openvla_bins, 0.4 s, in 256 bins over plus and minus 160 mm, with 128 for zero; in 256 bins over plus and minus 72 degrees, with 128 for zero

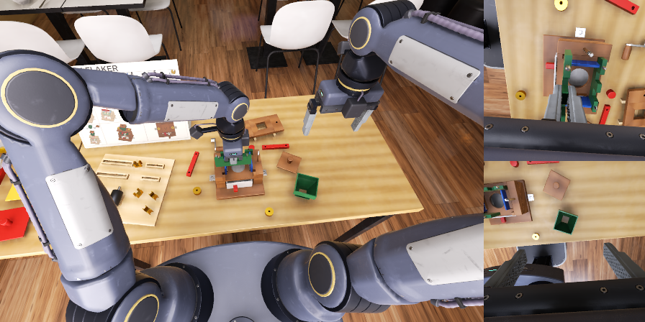R 210 -80 526, 0 54 84, 99 -9 6, 110. L -26 -8 671, 1 53 84, -10 -84 53, 7. Base. Camera 734, 0 -54 -84

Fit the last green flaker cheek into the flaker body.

128 128 128 128 128 128 255 136 136 141 129 127 128 0 128 128 128
